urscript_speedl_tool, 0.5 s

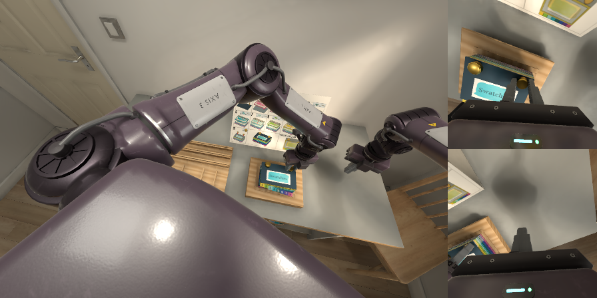R 491 592 267, 0 100 0, 85 0 -53, 0. L 293 647 303, 0 100 0, 100 0 5, 24. Base. Head 39 58. Camera 752, 0 85 53, 100 0 0

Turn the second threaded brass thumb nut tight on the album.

speedl(in_tool([0.000, 0.001, 0.000, 0.00, 0.00, 0.00]), a=5) # right
rq_move(255) # right
speedl(in_tool([0.000, 0.001, 0.000, 0.00, 0.00, 0.28]), a=5) # left
rq_move(164) # left
set_base([0.000, 0.000, 0.000])
set_head([0.00, 0.00])
